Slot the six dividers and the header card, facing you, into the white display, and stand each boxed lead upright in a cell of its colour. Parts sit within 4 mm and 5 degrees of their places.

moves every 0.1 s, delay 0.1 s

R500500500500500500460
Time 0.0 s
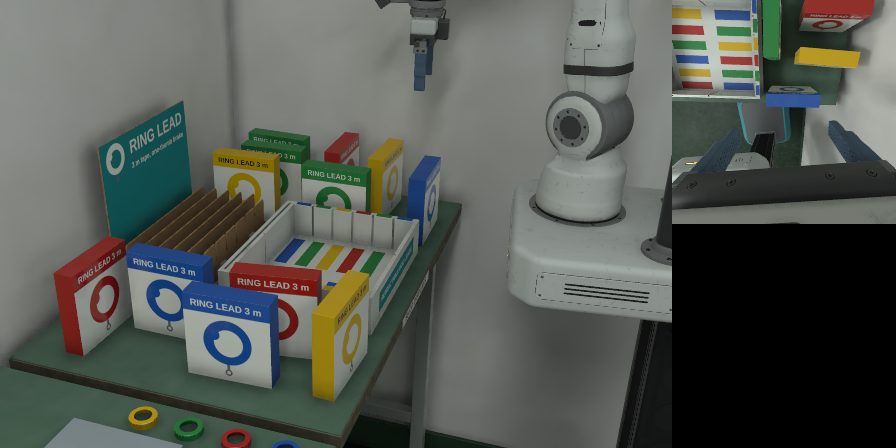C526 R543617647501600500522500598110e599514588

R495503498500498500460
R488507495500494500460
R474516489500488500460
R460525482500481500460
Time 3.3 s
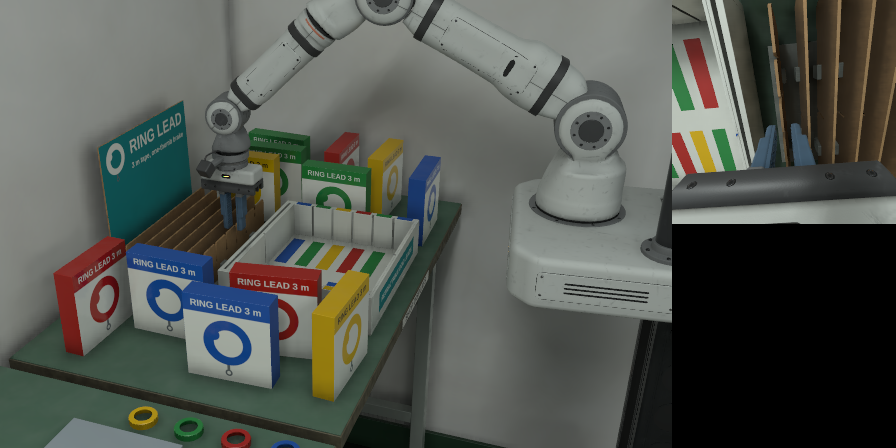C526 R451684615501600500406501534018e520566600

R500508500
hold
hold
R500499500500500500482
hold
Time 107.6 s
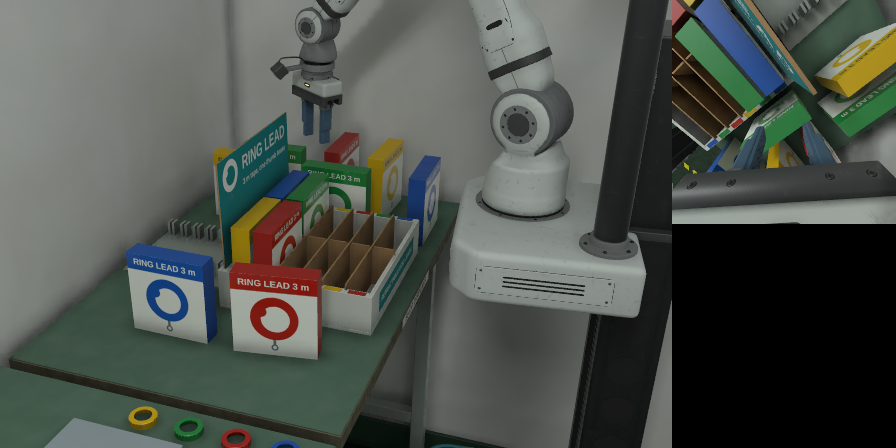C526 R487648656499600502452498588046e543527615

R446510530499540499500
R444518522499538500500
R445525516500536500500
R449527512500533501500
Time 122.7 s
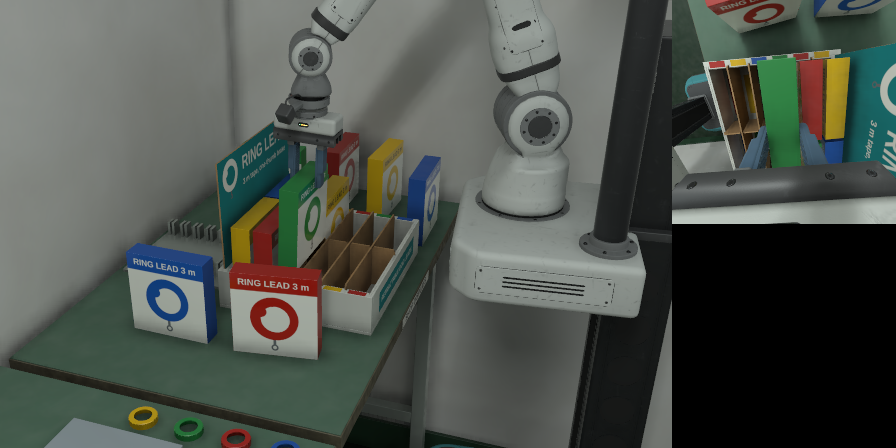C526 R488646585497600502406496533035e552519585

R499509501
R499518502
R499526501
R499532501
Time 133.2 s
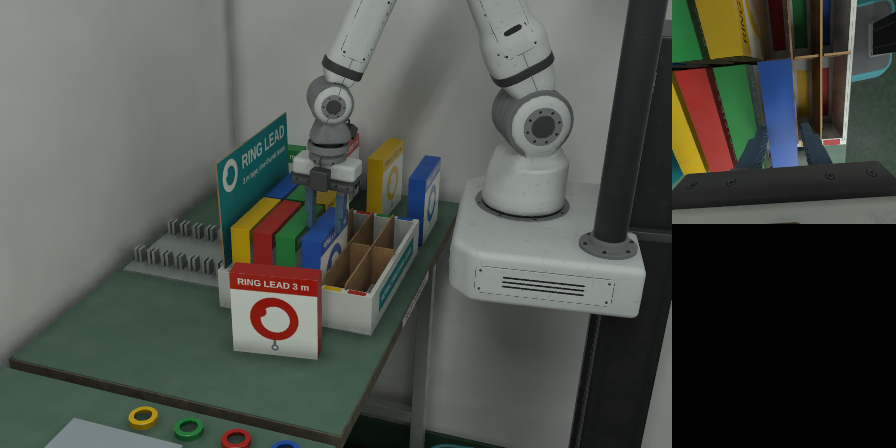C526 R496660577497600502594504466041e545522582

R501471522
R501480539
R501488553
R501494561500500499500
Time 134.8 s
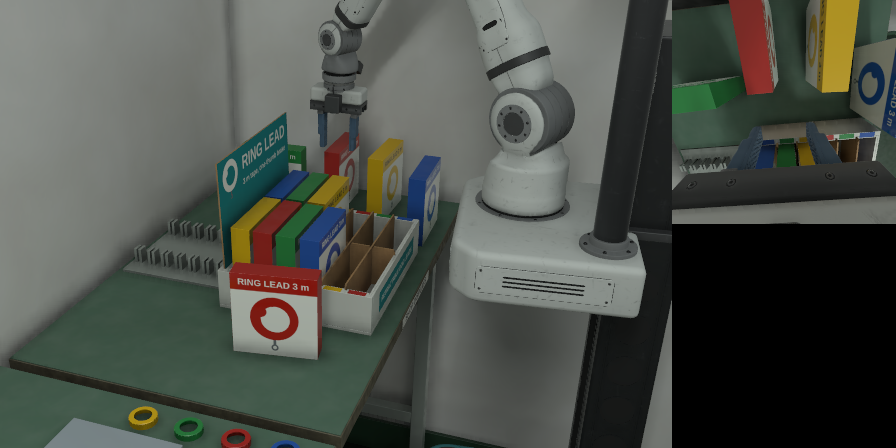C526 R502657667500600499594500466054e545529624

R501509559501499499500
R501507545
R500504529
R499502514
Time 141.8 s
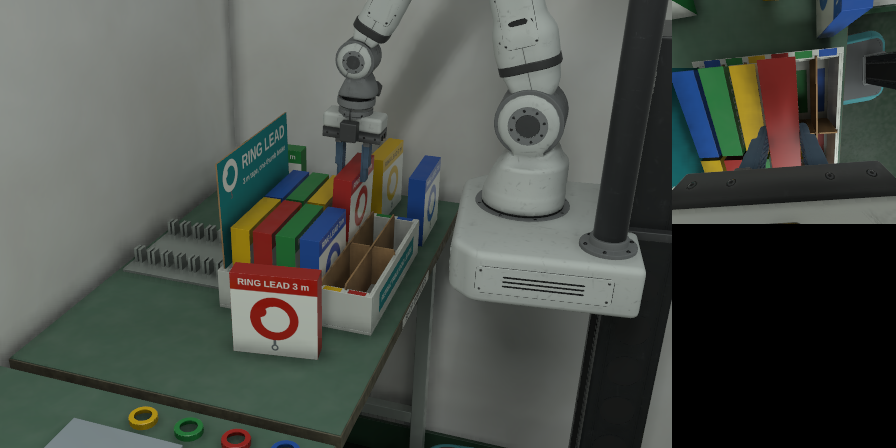C526 R508656612497600503594504467035e556518595

R500525500
R500516500
R501509500500500500510
R500504500500500500506
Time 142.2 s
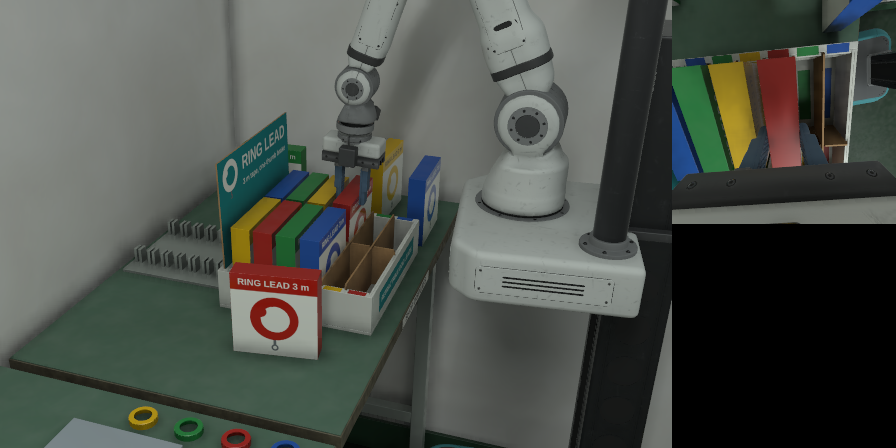C526 R508667612497600503594504467035e543523599

hold
R500500500
hold
hold
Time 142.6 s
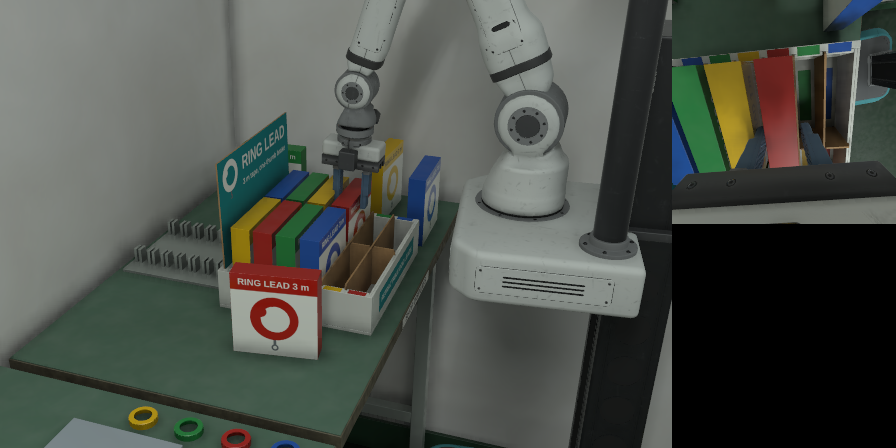C526 R508668612497600503594504467041e543523599

hold
hold
R500496500
R500491500
R500484500
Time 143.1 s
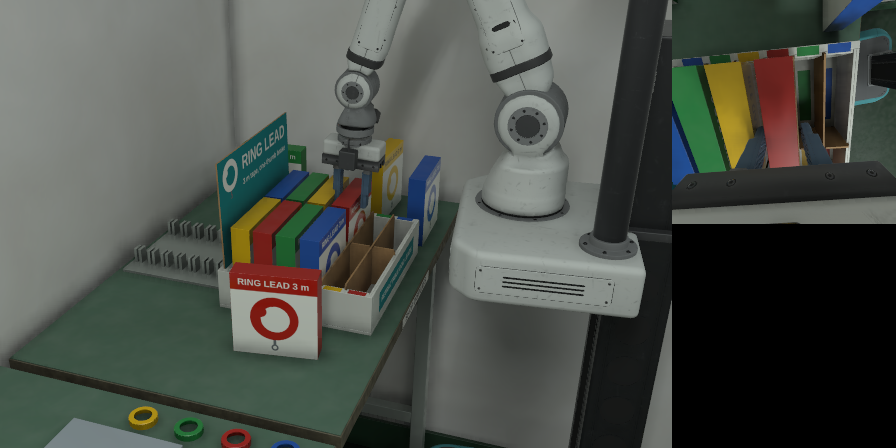C526 R508667612497600503594504467041e545522599

R501478500500500500513
R501474501
R501473505
R504479519
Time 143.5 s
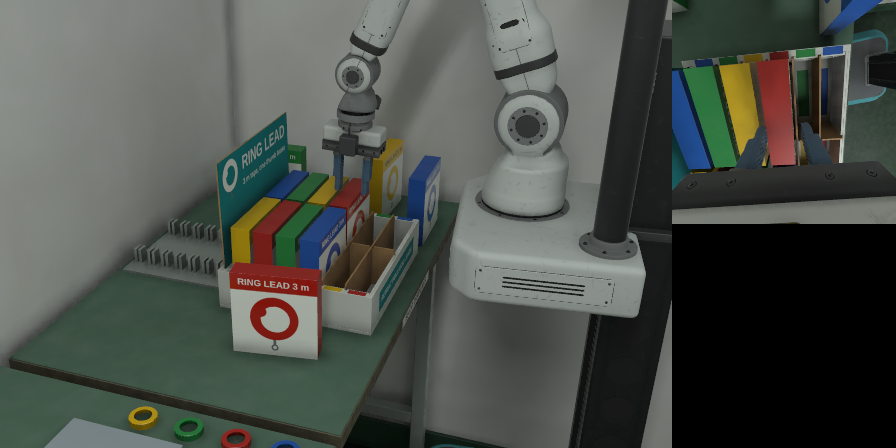C526 R508658612497600503594504467051e555518596

R508486534500501499500
R512495551499502499500
R514501561
R516506567500502499500
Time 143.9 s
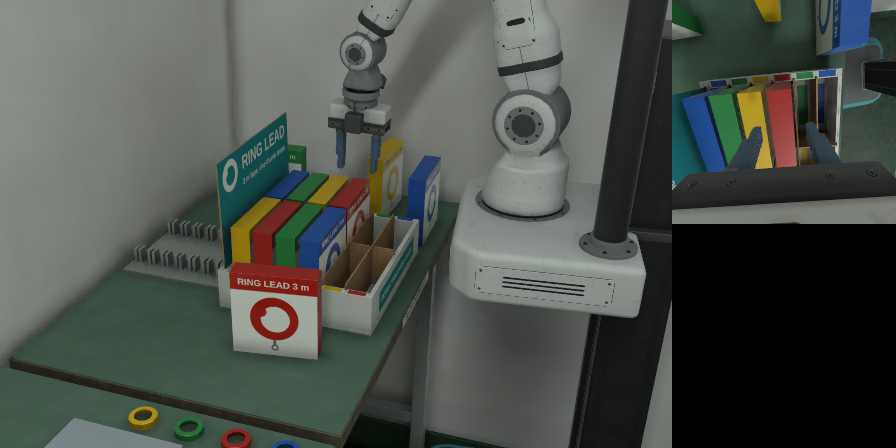C526 R512653627497600501594503466054e559518602

R516509568500502498500
R517511568
R516511567500501499500
R516511565500501499500
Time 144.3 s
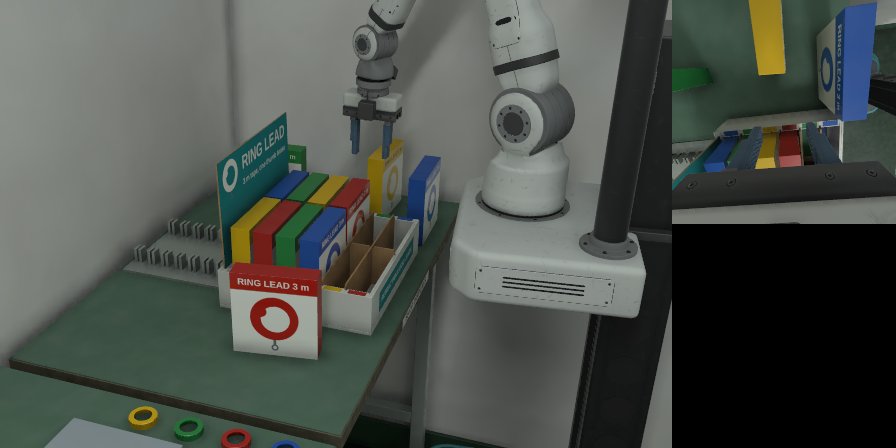C526 R520656653499600500593501464054e556522616

R515510561500502498500
R511508548
R507505531
R504502515
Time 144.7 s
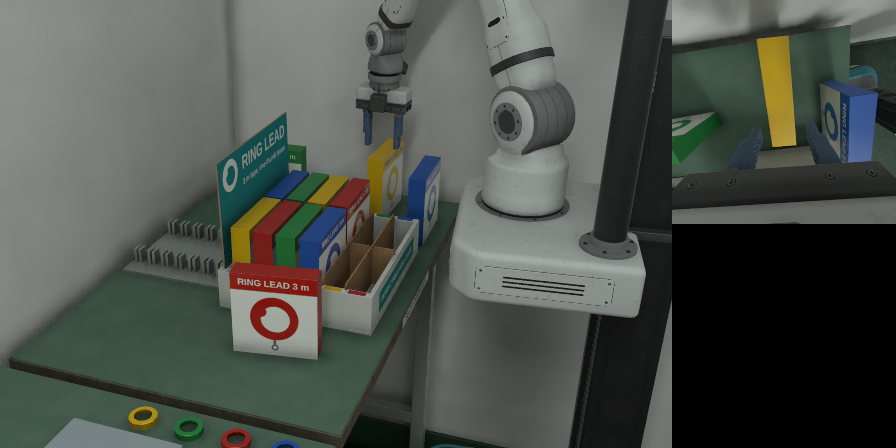C526 R526660675500600499592500462054e556527629

hold
hold
hold
hold
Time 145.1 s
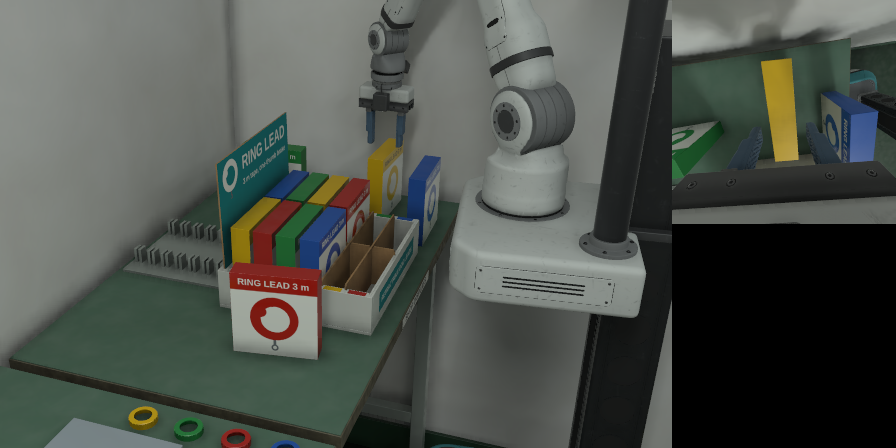C526 R527660677500600500592500462054e556528629

hold
R500505500
R500511501
R500517501500499500500
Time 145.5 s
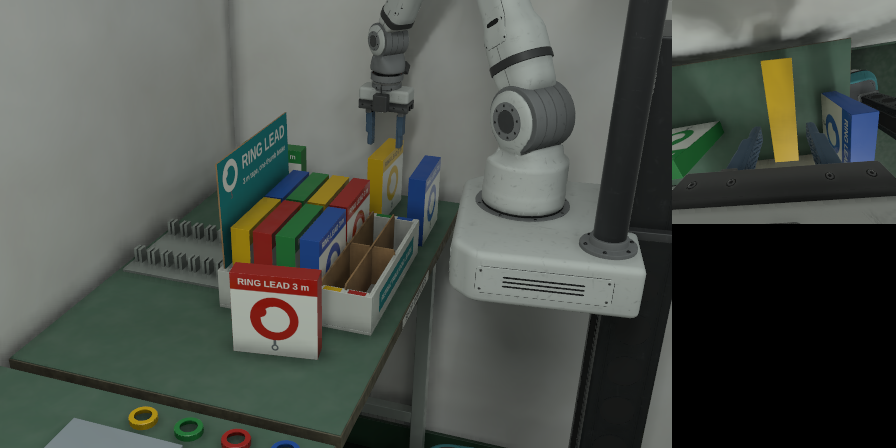C526 R527662677500600500592500462054e555529631

R501519501
R501516500
R501511500
hold
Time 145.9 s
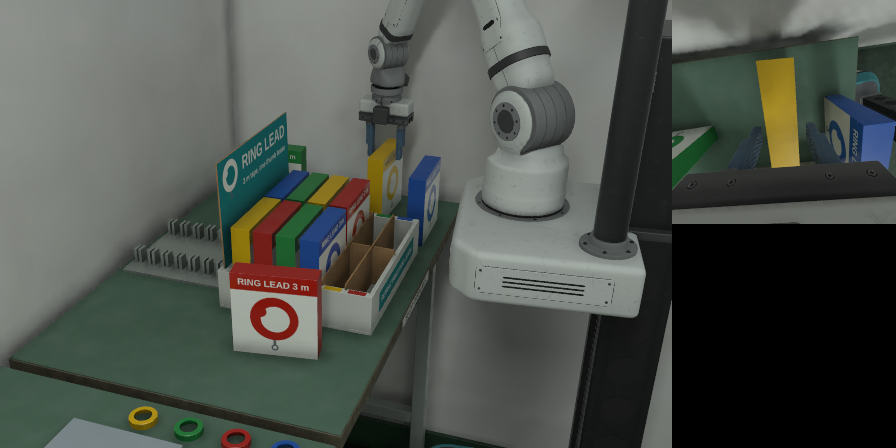C526 R527668677500600500593500463054e553532635

R500501500
hold
R500500500500500500477
hold
hold
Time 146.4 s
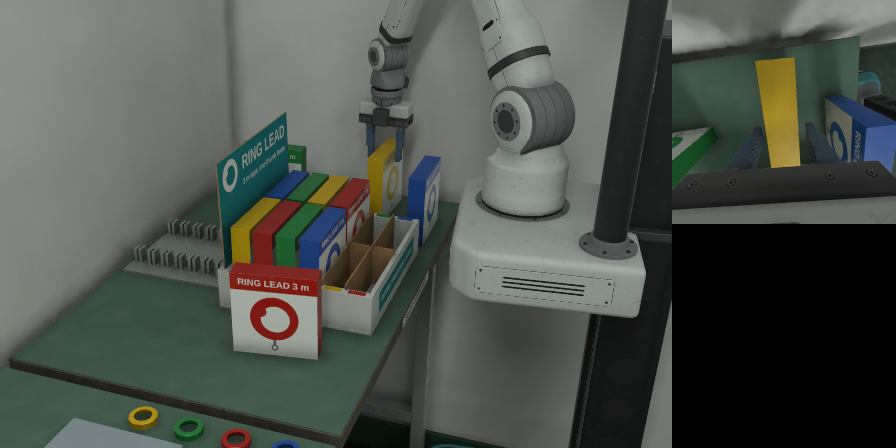C526 R527669677500600500593500463044e553532635

hold
hold
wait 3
R500494500
R500487498
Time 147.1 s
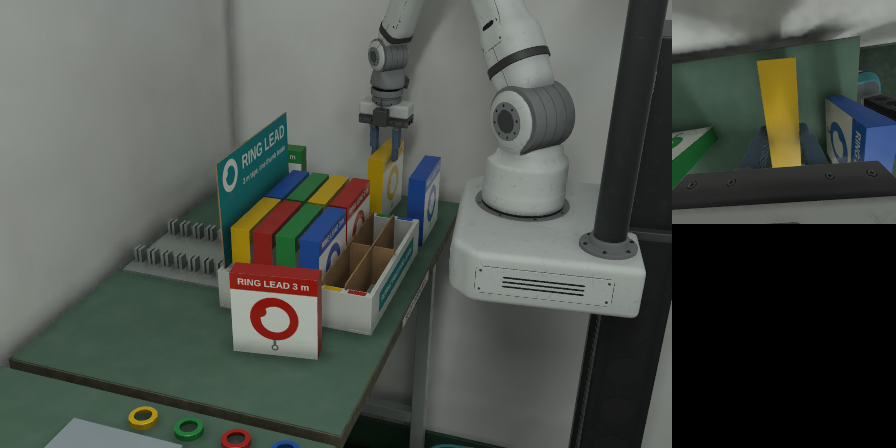C526 R527668677500600500593500463035e553532635

R501473493
R503461486
R505451476
R506448466
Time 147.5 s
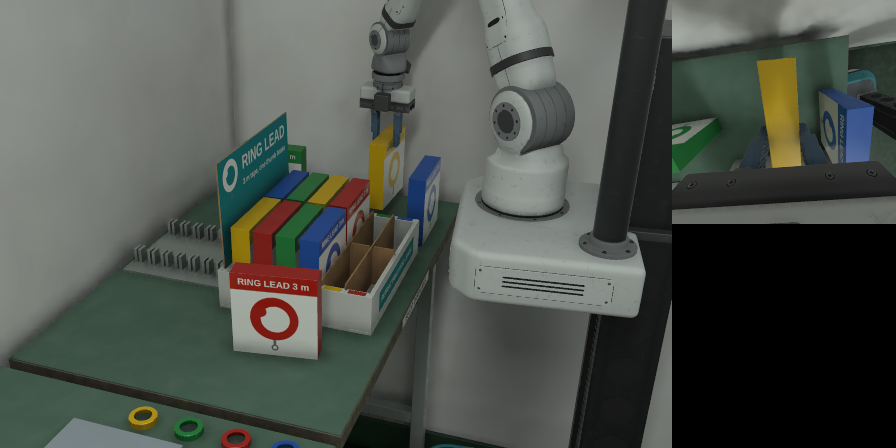C526 R528655672500600500593500463035e559524623

R506446460500499501500
R506447457
R505449456
R503454453500499500500
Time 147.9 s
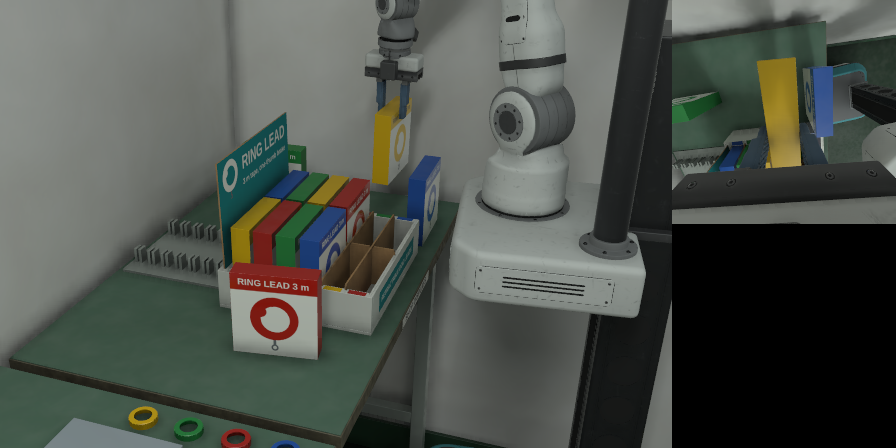C526 R530634655499600500593501463035e573515599

R501465447
R500478441
R498492436500499501500
R494502434
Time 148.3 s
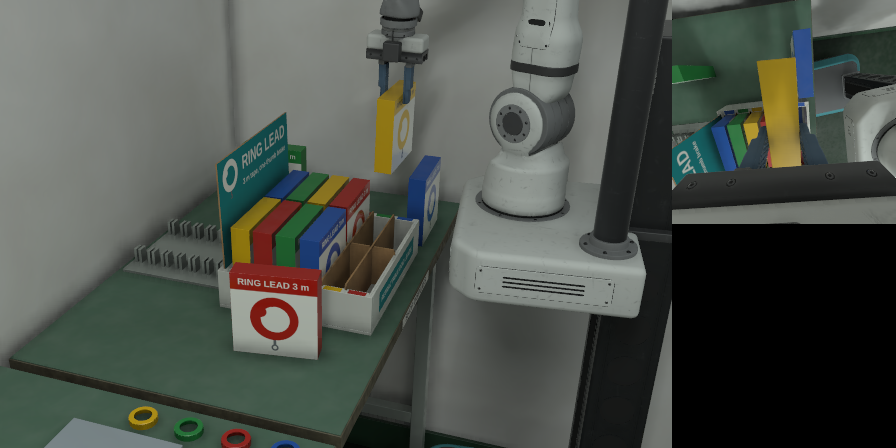C526 R529624636500600501593501464035e584514585

R491511434
R488517435499499501500
R485523437
R482525438
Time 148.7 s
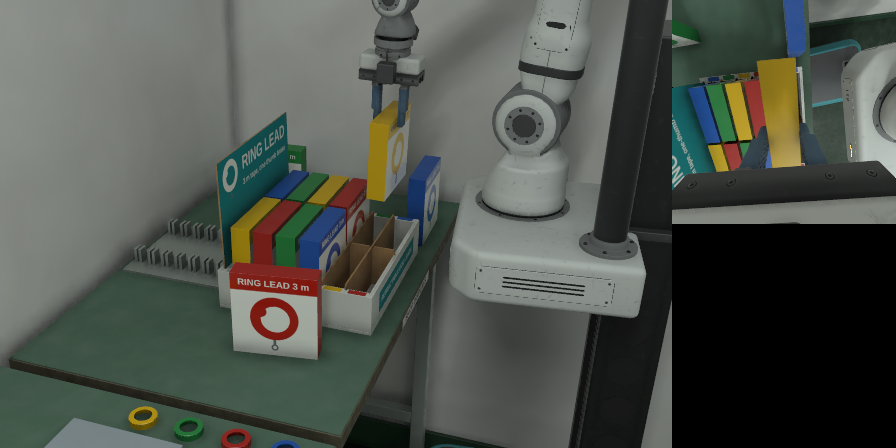C526 R523630608498600502594502466035e593514583

R479526439499499501500
R477526440
R476525442500499501500
R475523446
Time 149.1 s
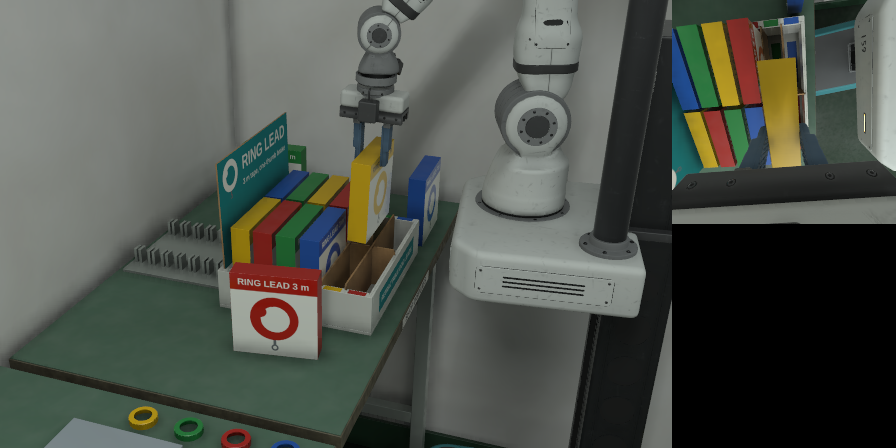C526 R515639588497600502594503466035e583514586

R479518458
R486512473
R493506487
hold
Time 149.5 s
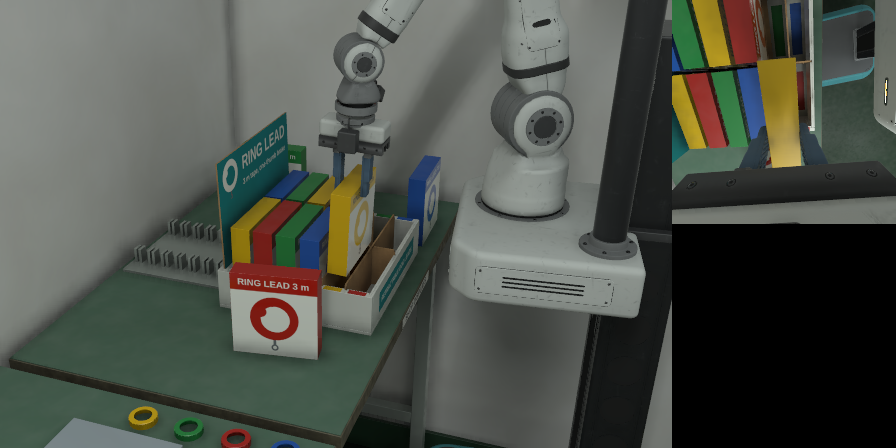C526 R507646573497600502594504467035e566515583

R499500499
hold
hold
R500504501
R499509501
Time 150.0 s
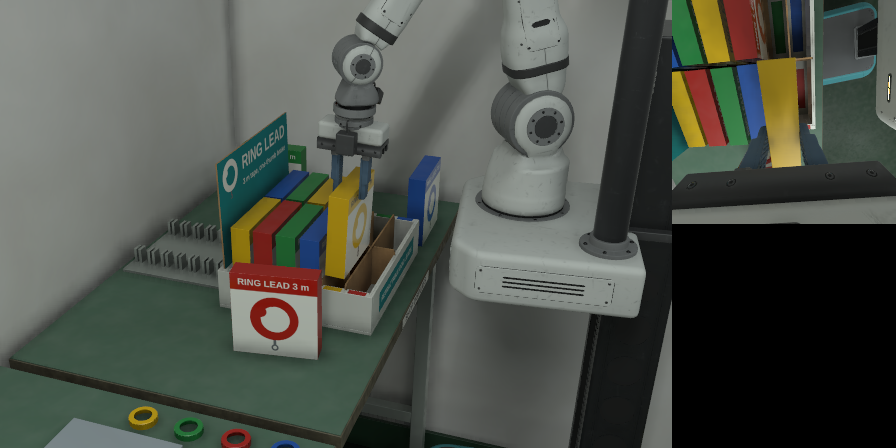C526 R507646573497600502594504467035e565515583

R499518501
R499525500
R500532500
R500534500
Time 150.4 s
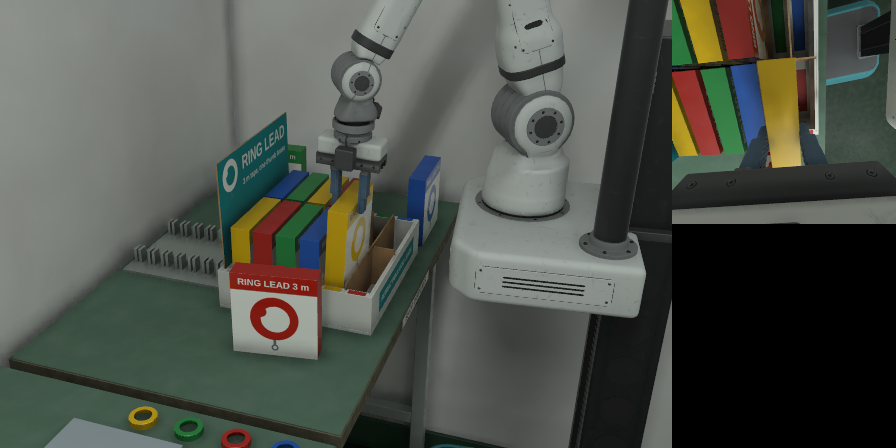C526 R506654573497600502594504467035e559517582

R500531500
R500524500
R500516501
R500510501500500500510
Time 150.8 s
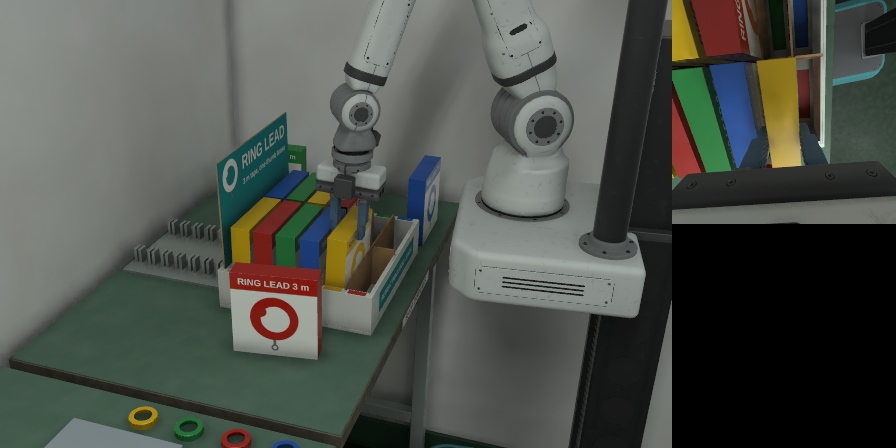C526 R506666573497600502594504467035e545522579

R500504500500500500506
R501501500
R501501500
hold
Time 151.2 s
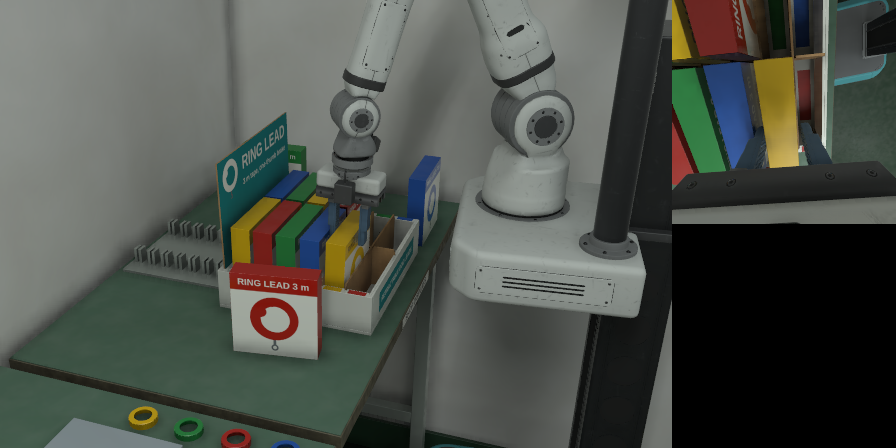C526 R506668573497600502594504467041e542523578

hold
R500496500
R500491500
R500483500
R500477500500499500513
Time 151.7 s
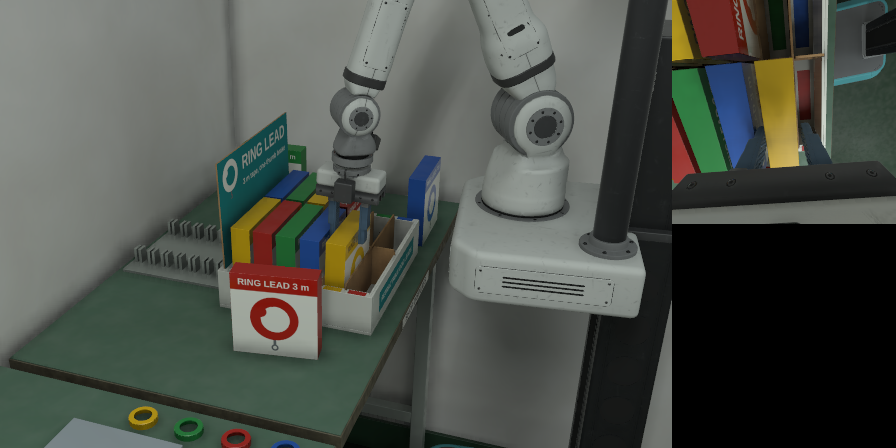C526 R506666573497600502594504467041e545521579

R500473498
R498474495500496500500
R492480485500486500500
R485487474500475499500
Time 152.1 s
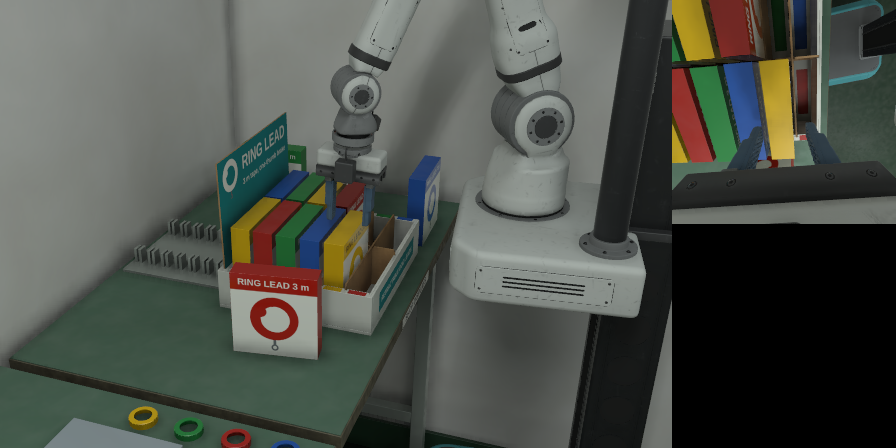C526 R506655572497600502596504471054e555518580

R474496464500463499500
R463503460500454499500
R454508463500450499500
R449510468500450498500
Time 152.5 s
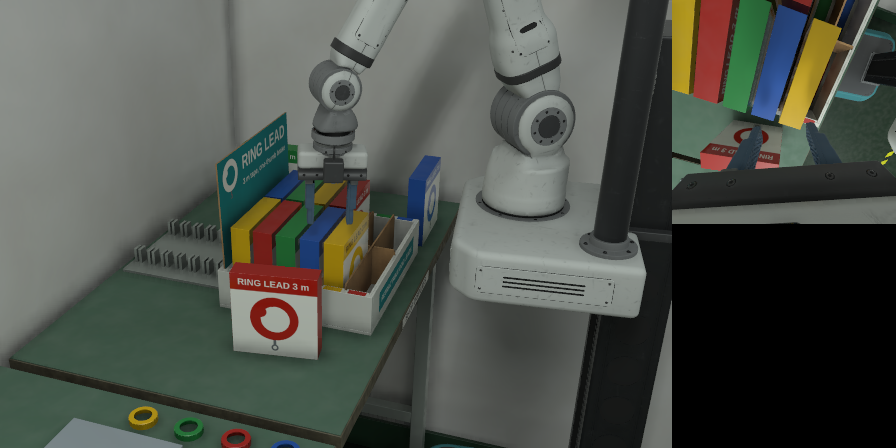C526 R496654561497600500599503515054e549520576

R447510474500450499500
R446509476500449499500
R447509477501451500500
R451509478501454500500
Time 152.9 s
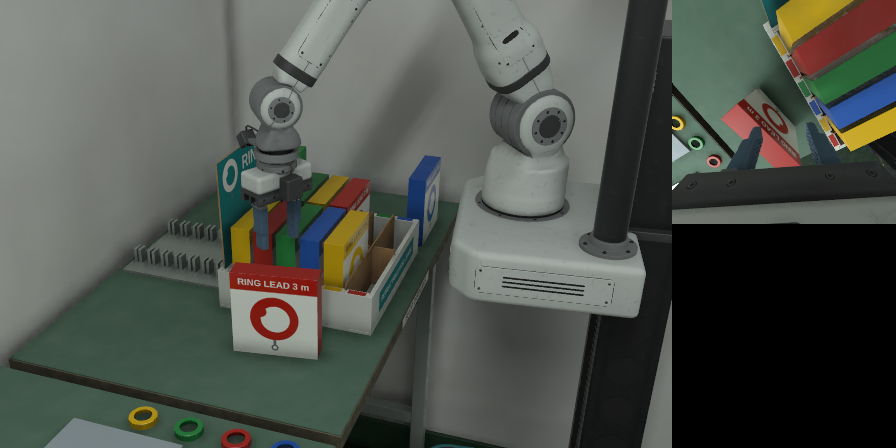C526 R474658550500600500566500575054e532529569

R463507483500465500500
R477504488500477500500
R490501494500489501500
hold
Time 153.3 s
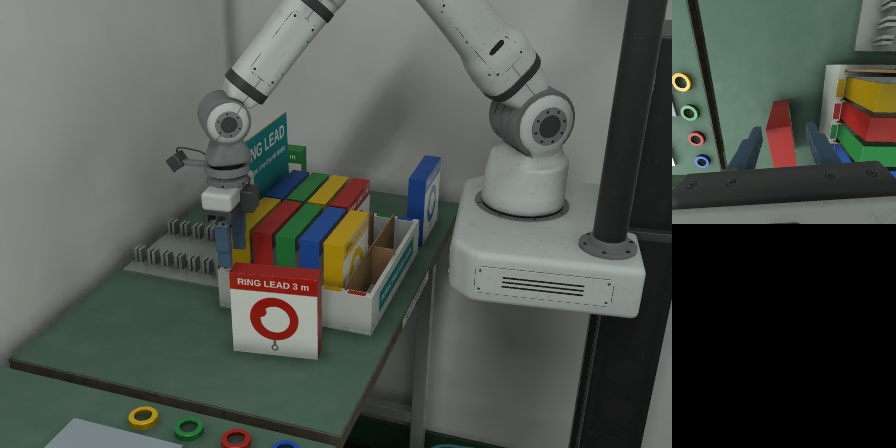C526 R458661544501600501519499598054e521539565

hold
hold
hold
R500500500 B496500500
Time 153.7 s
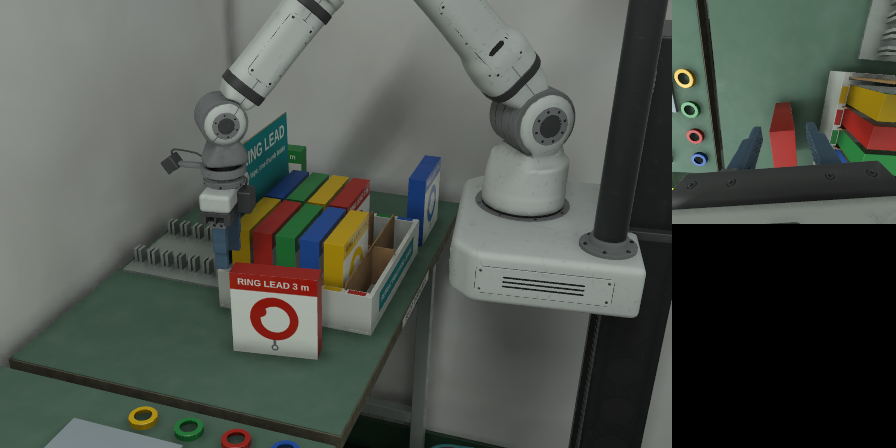C526 R457661543500600501518499598054e521538565

B486500500
B472500500
R503498500500500500500 B461500500
B457500500
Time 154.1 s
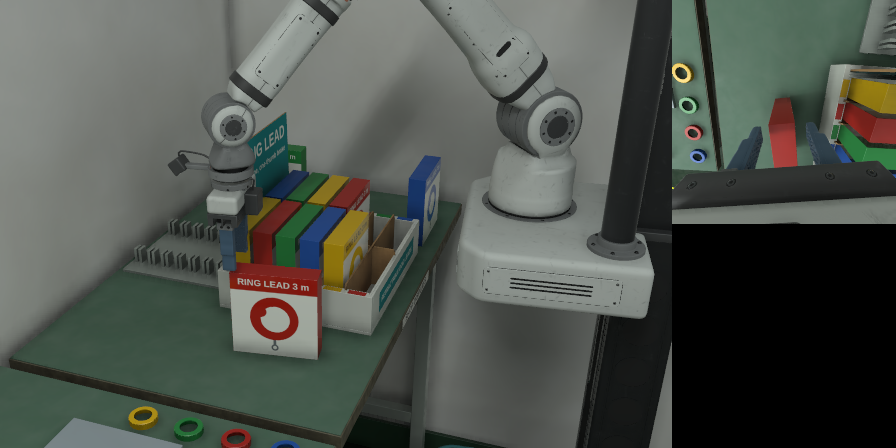C526 R464661542500600500518499598054e530538563

B459500500
B467500500
B479500500
hold
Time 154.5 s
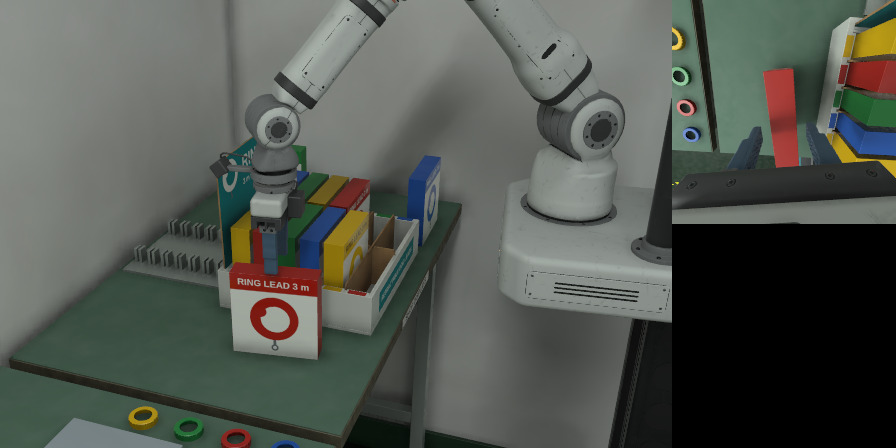C526 R478660539500600500518499598054e541538560

hold
hold
hold
hold
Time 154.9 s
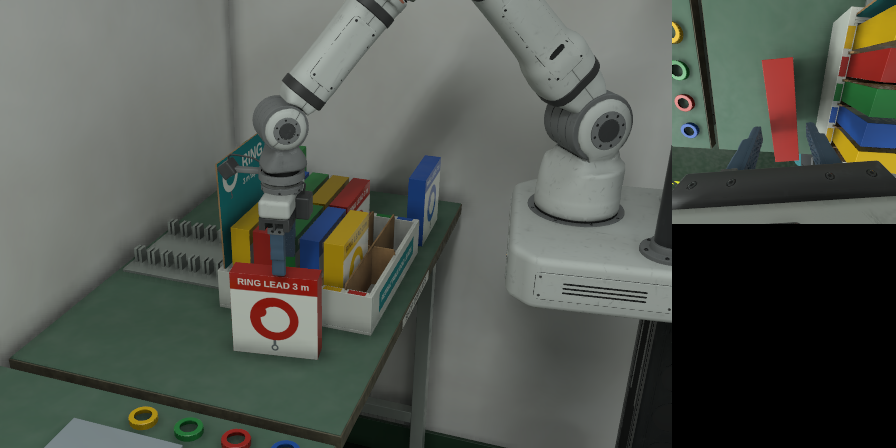C526 R480661538501600500518499598054e543538560

hold
hold
hold
R499505500
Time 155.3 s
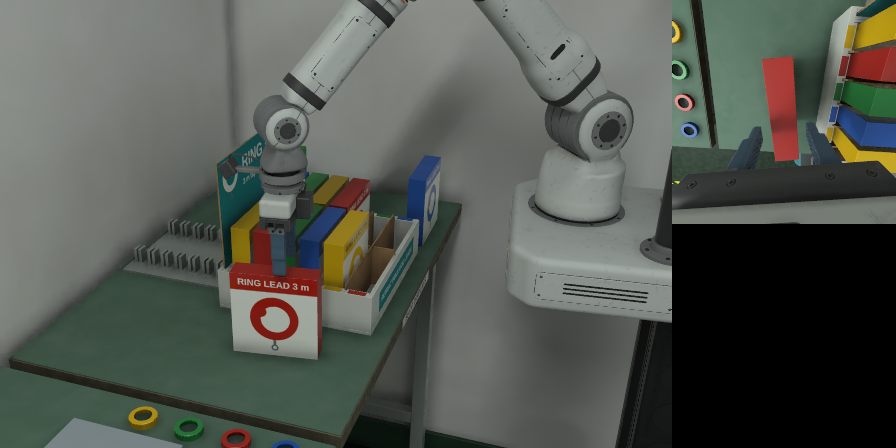C526 R480660538500600500518499598054e543538560

R498510500
R498516501
R498517501
R500516500
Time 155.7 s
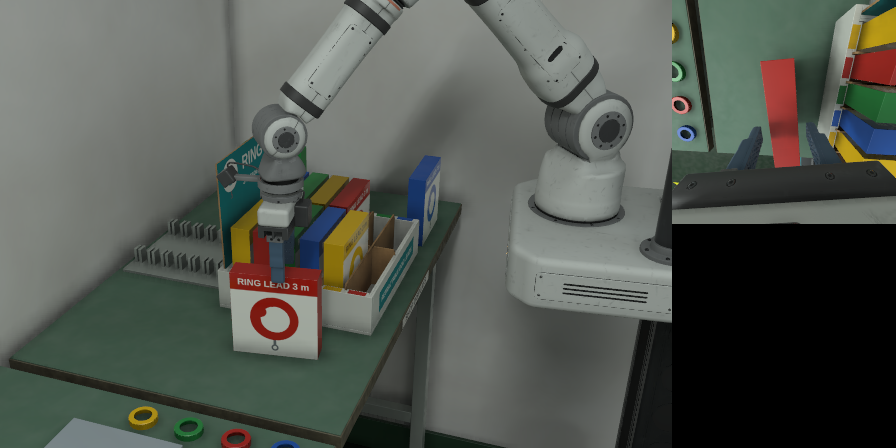C526 R479666539501600500518499598054e540541559

R500511500
hold
hold
hold
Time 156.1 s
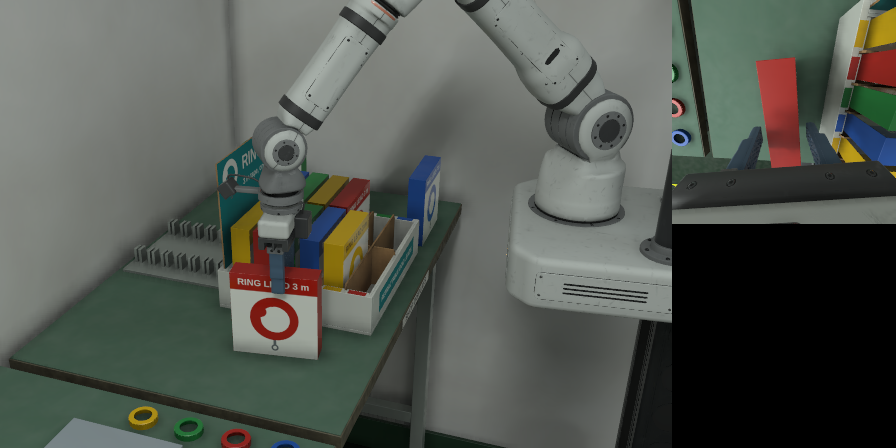C526 R479669539500600500518499598054e539543558

R500500500500500500477
hold
hold
hold
hold
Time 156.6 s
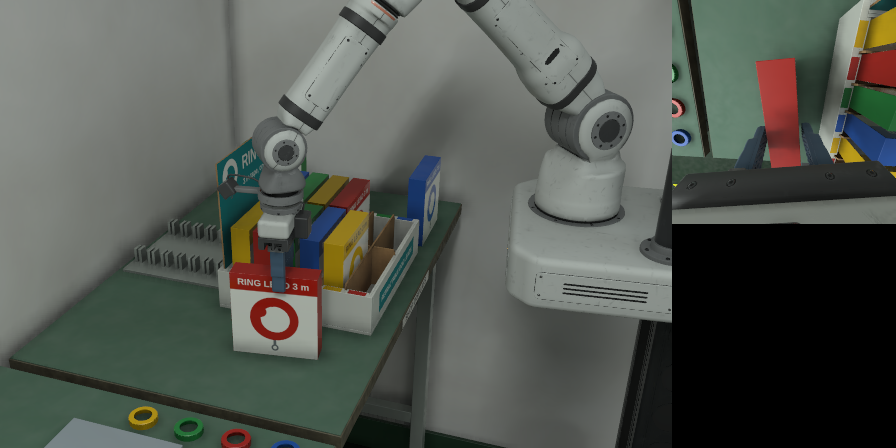C526 R479669539500600500518499598036e539543558

hold
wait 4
R500495500
R501490500
R503481500500502500500
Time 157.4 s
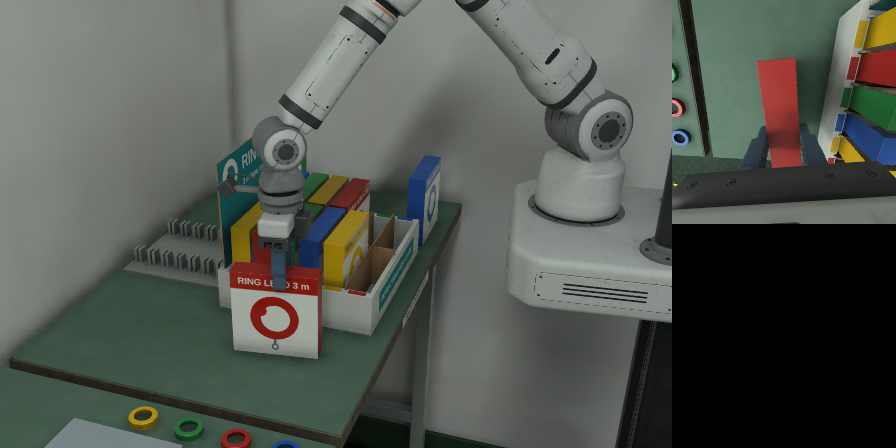C526 R479668539501600500518499598035e539543559

R508474499500505500500
R520468498500513501500
R535467497499522501500
R549468494499530500500
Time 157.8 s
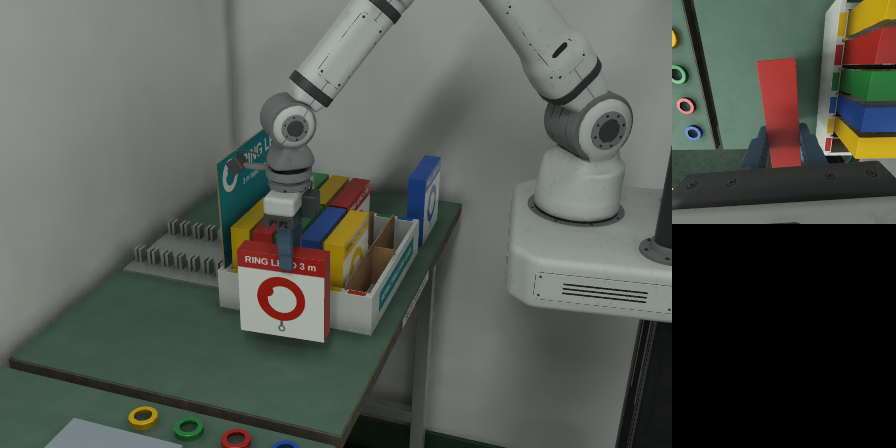C526 R487656538500600500534500594035e550533560

R557469492499535500500
R561472493499538500500
R562476497499540500500
R558485512499541500500
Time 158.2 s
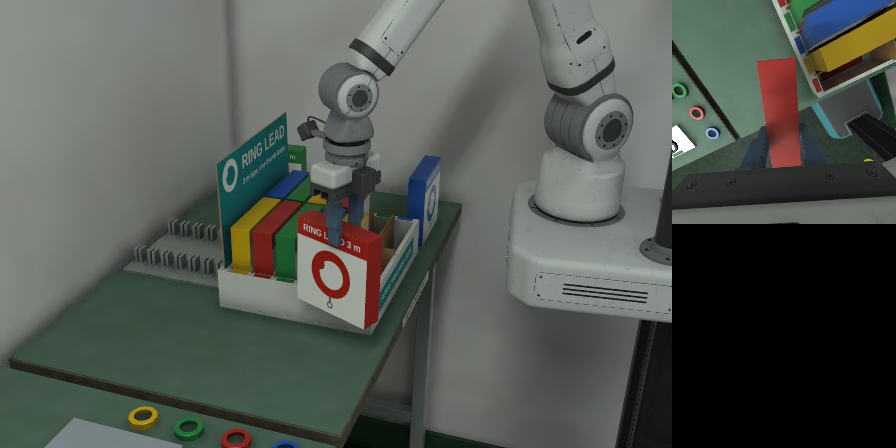C526 R510645534499600499576502565035e570522564

R549493529500542500500
R526500548500542501500
R504502559500542501500
R486504563500541501500
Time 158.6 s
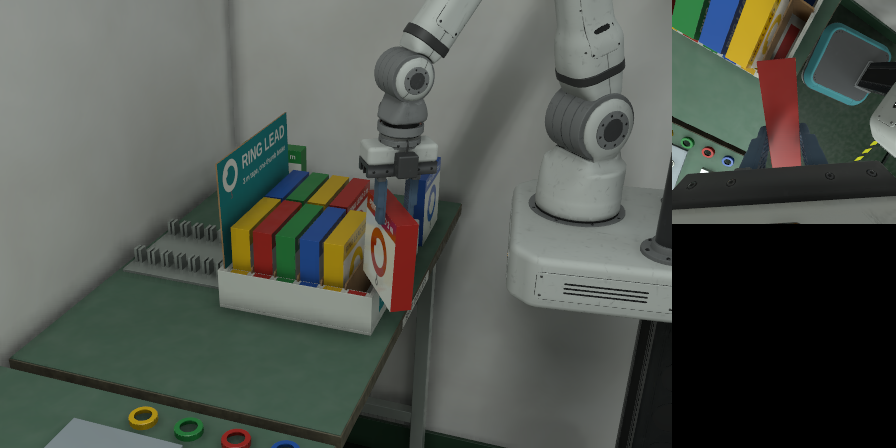C526 R524644547497600500598503520035e582517570

R479503559500539501500
R481503545501530501500
R486501529501520500500
R492501514501509500500
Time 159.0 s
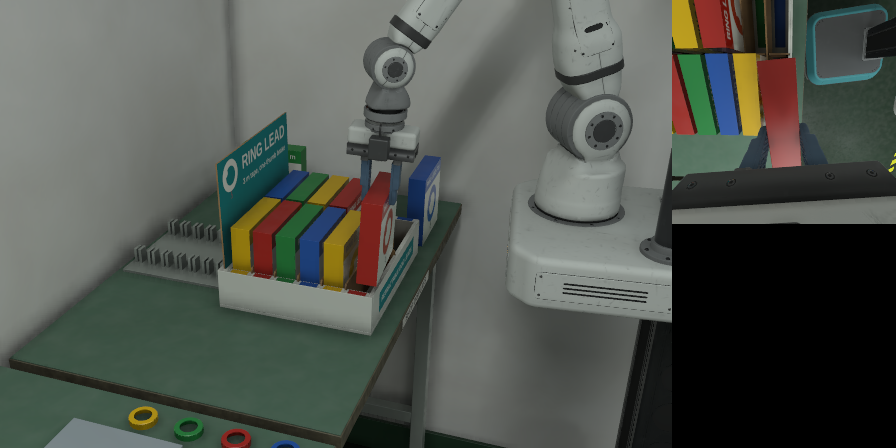C526 R518646567496600501596504472035e581517576

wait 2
R500499500
R500499500
R500501500
R500506500
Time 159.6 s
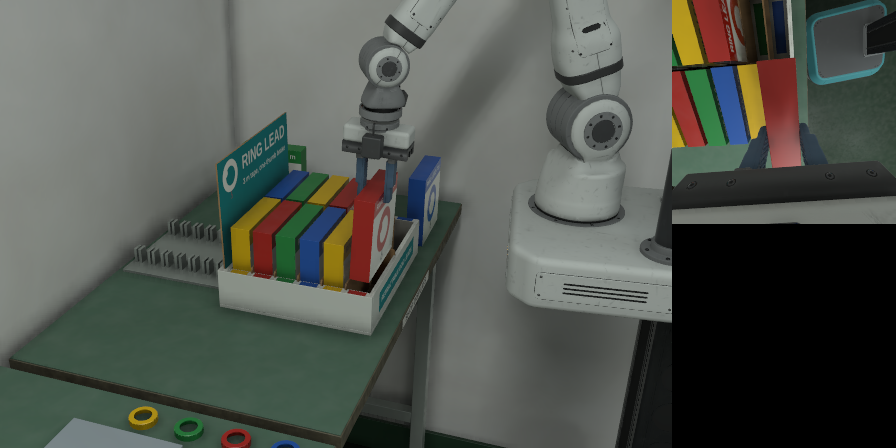C526 R517646570497600502595504468035e579518577

R500514500
R499522501
R499529501
R500534501
